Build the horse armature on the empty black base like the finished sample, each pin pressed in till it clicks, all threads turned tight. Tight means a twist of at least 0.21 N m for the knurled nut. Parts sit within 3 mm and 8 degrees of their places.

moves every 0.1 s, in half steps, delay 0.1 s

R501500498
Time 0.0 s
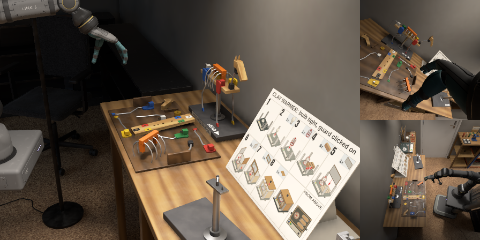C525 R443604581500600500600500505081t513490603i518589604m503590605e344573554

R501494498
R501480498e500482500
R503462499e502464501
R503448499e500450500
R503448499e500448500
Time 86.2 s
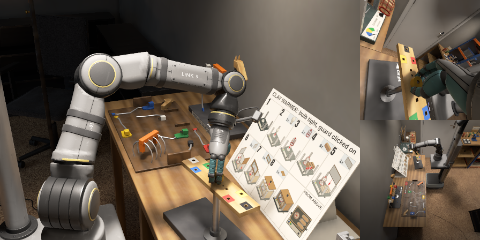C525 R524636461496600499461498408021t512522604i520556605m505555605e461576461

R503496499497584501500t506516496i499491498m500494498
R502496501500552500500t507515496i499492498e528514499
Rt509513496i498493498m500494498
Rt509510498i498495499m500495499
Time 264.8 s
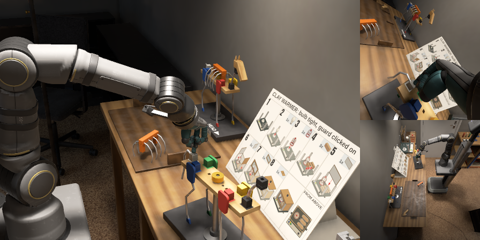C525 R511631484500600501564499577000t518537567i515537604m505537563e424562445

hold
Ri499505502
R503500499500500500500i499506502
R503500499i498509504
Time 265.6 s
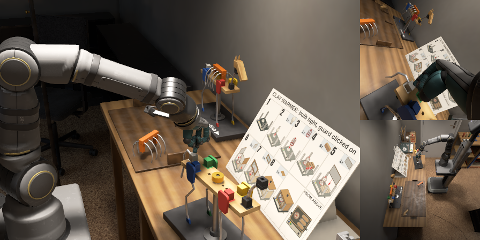C525 R512632485500600502565498576000t518537567i515537603m505537563e424562446

R499498497i498509503
R494488494497500501500
R489482490
R488482491i500497499
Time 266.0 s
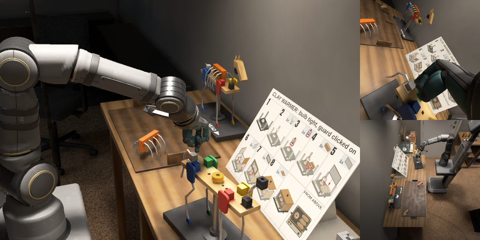C525 R511631484500600501565499576000t518537567i514545606m505537563e424562445

R494488494499498502500i501496499
hold
Ri500499500
hold
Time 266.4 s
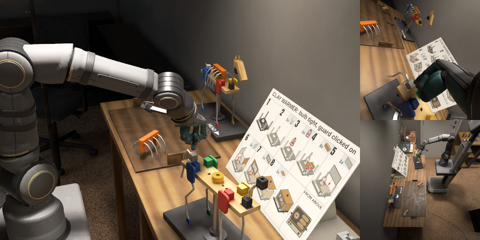C525 R510629483499600500564500577000t518537567i515541605m505537563e422562444

hold
R500496500
R500490500
R502484501
R503480499
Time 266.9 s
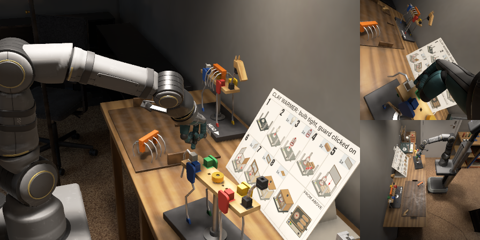C525 R510628483499600500564500577000t518537567i514540605m505537563e422562443

R503478499
R501478498
R500482500
R502484501
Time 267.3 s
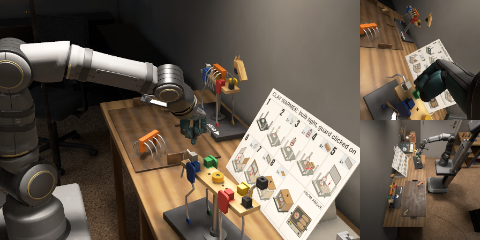C525 R510624483499600500564500577000t518537567i514540605m505537563e421562443

R502490501
hold
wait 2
Rt500500502i500502501
Rt499498515i499515503m500501509
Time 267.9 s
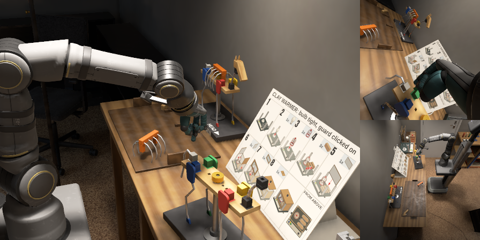C525 R510623483499600500564500577000t518537567i514540605m505537563e421562443

Rt497484532i500532503m499509527
Rt496464534i504540500m500533539
Rt496456522i504537497m501550532
Ri505524496
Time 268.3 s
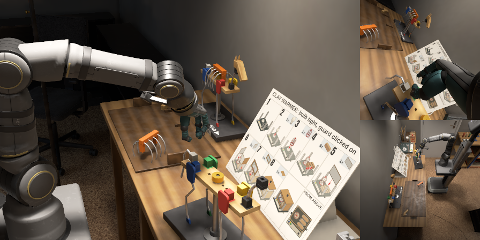C525 R510623483499600500564500577034t514516602i516572608m504554597e421562443

Rt499482499m501526503
Rt500493498
Ri501501500
hold
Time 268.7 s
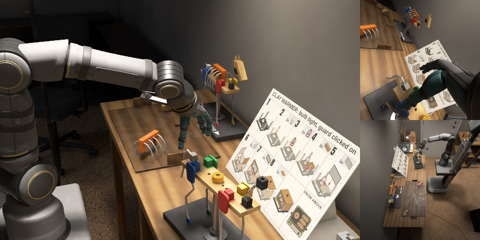C525 R510623483499600500564500577081t513490604i519589604m505589606e421562443

R503498499501502498500t500506501i501492501m500495499
R504496499501502496500t500512501i500488501m500489499
R508492496506502489500t500516501i500489500m500489500
R512488496510502484500t500513500m500488500
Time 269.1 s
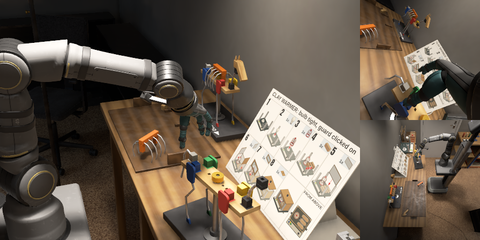C525 R510622483502600501565498576066t513501605i520577606m505580605e421562442

R520484492513504475500t500512500i500493499m500488500
R524480492517506470500t500506500i500490500m500489500
R529476491519508464500t500505500i500495500m500495500
R529474491522508461500i500495500m500496500
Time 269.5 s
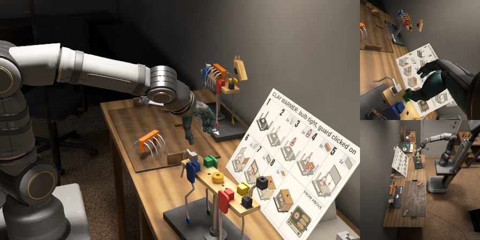C525 R514619483516598509565483574046t513511605i520569605m505568605e418562439

R529474489521508459500t500506500i500498500e486510444
R529474489521508461500t500501500e494516430
R529476489517512464500t500507499i500496499m500496499
R528480487516518468500t500498500i500499500m501500500
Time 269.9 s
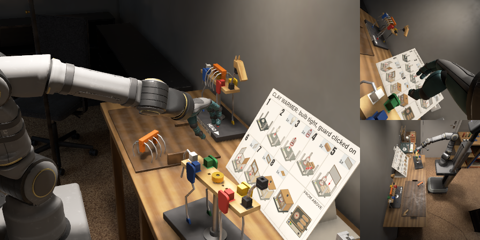C525 R520614481539590520561458567039t513514605i520566605m505566605e415564430

R526486486513526471500m500501500
R523492485509532476500
R521496484504536482500
R519498482502536490500
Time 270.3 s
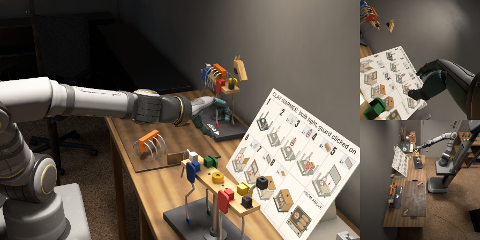C525 R524612479557580519563443554040t513513605i520566605m505566605e418570414

R518498481499536497500
R516502480495536507500
R513506477494534517500
R511512476493530525500
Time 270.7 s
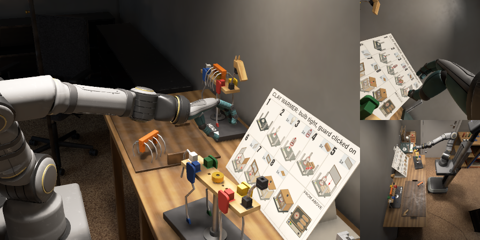C525 R528612474558581503574445538041t513513605i520566605m505566605e418568419

R509516476495524532500
R507520475495518537500
R503522475497510537500
R497526473500500540500
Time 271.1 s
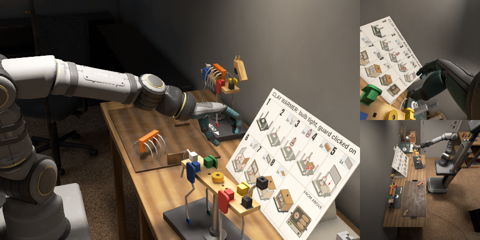C525 R528615470541591494588462529041t513513605i520566605m505566605e419565427

R493530472502492541500
R491534471503488544500
R491538473504486542500
R491540478505486538500
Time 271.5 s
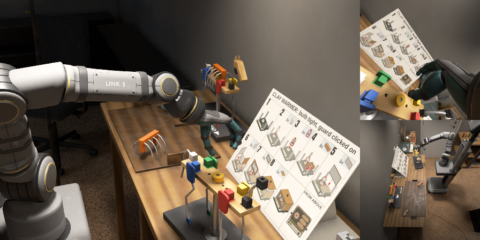C525 R526620465520598497593482533041t513513605i520566605m505566605e424568421

R492540480504488531500
R495538485502492524500
R495532490501494515500
R498524495
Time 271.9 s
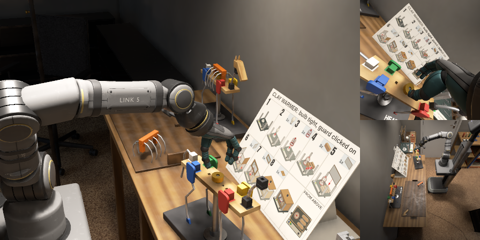C525 R524627462502600499592498539041t513513605i520566605m505566605e431572413

R501514498501498503500
hold
R502502501
hold
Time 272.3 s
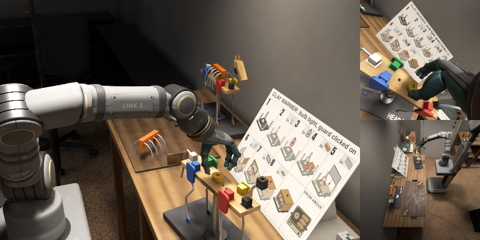C525 R524630462500600500591500541041t513513605i520566605m505566605e432574412

hold
R500504500
R500510500e504504495
R500520500
R500526500
R500526500
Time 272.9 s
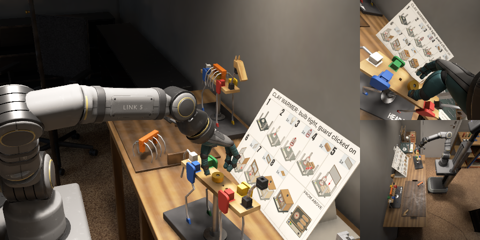C525 R524632462500600500591500541041t513513605i520566605m505566605e433574412

R500518500
R500510500500502500500
hold
hold
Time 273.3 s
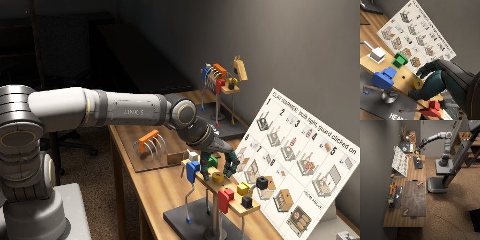C525 R523635462500600500592500540041t513513605i520566605m505566605e433574412

hold
R503500499t500503500i500497500m500498500
Rt500509500i500492500m500492500
R503500499t500512500i500488500m500488500
Rt500512500i500489500m500488500
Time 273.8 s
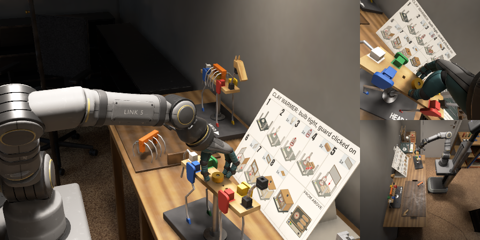C525 R524635462500600500592500540035t513515605i520563605m505564605e433574412

Rt500506498i500496499m500497499
Rt502524490i499490496m500491495
Rt506542475i497481491m499481489
Rt507547468i497477489m499477487
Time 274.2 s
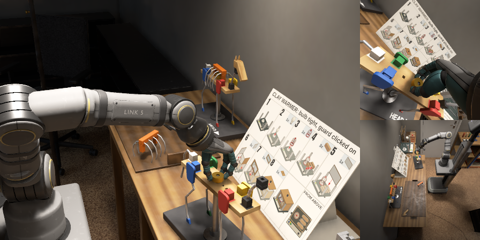C525 R523636462500600500592500540020t513523604i520553605m505557605e433574412

Rt507546468i497477489m499476487
R505498498500502500500t508546465i498476487m500475485
R506498496500512500500
R506498496500522500500t507545466i498476488m499475486
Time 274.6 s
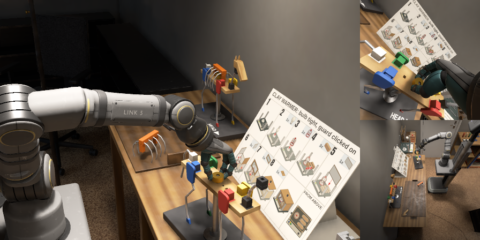C525 R523636462500600500592500540017t514525604i519553604m505556604e433574412

R506498496500532500500t506544468i497478489m499476487
R507498492500534500500t506542471i497479490m499477488
R508498490500536500500t507541474i497482492m500478489
R508498490500536500500t507539477i495486494m499479490
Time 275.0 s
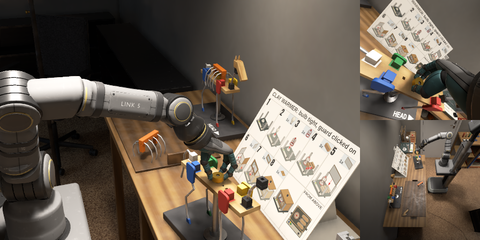C525 R523636462500600500597500526016t512525603i522550604m505557604e431569419

R506498489500538500500t507536480i494489495m500481490
R506498489501536498500t507534482m504483492
R508498490500526500500t507532483m505484492
Rt508534483i496484494
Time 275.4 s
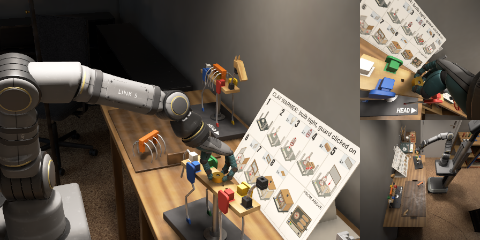C525 R523636461500600500600500505017t510525603i521553604m502556604e428565429

Rt509535481i496483493m502482491
Rt509537478i496482492m501481490
hold
R504498495498504499500t509538478
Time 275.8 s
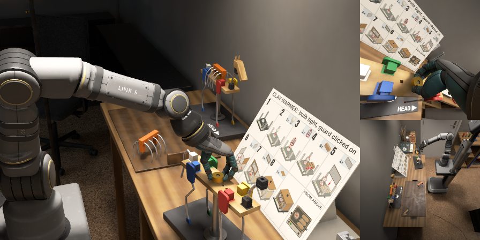C525 R524636461499600500600501500018t511524603i523553604m506556604e428564432

R504498499498512499500i493482492
R506498502500524500500e497492537
R505498504500532500500
R504498508501532498500t510543473i498477490m496480490
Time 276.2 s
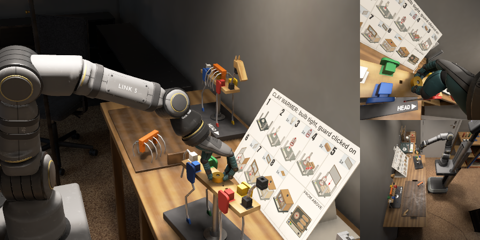C525 R524636461500600500600500494020t511523604i519555605m508556604e428564435

R504498508501524498500t512546467i499474488m496478488
Rt514547465i499473487m496477487
Rt515547465m497476487
hold
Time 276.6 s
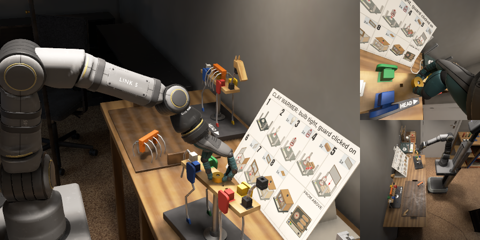C525 R524636461500600500598500479018t507524603i518555605m504555604e427563442

Rt515546466i497474487m500479488
Rt515545468i497475488m500480489
Rt515543471i497476489m499481490
R504496506500502500500t515542474i497478490m500482491
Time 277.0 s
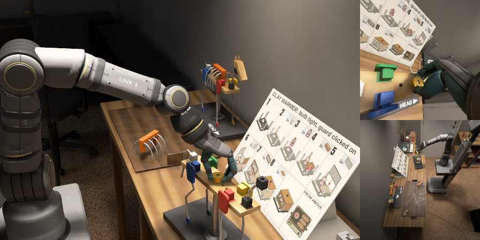C525 R524636461500600500598500478018t508524603i520554605m503554603e427563442

R504496501500512500500t515541474m502484492
R502496501500522500500m500483491e490498569
R502496501500532500500
R501498498500534500500t515543472m498482491
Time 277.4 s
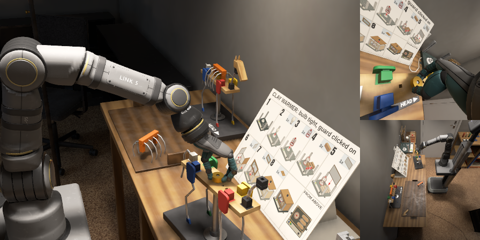C525 R524636461499600500596501471019t509524603i516556605m507555604e427562446

R501498498500536500500t515543471i500476489m497481490
R501498498500534500500
R500498500498526499500
Rt516541474i494479490
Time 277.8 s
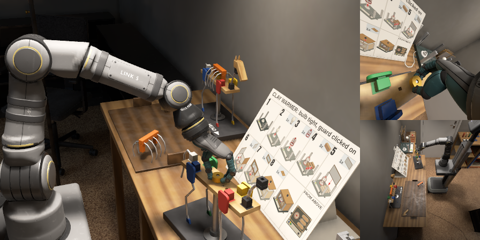C525 R524636460499600500587500451017t509525603i525553604m509555604e426564461

Rt516538477i492480491m495482491
Rt516537479i492481492m495483492
Rt517536480i495480492m497484492
Rt517541473i499476489m500483491
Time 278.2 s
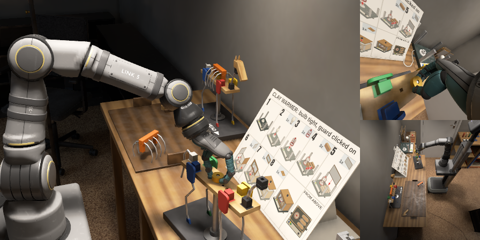C525 R524636461500600499587500450019t509524603i517556605m504554604e426564462

Rt517545469i500474488m500481490
R503496499t515544469i496474487
Rt512541472i492473487m501491495
Rt510538475
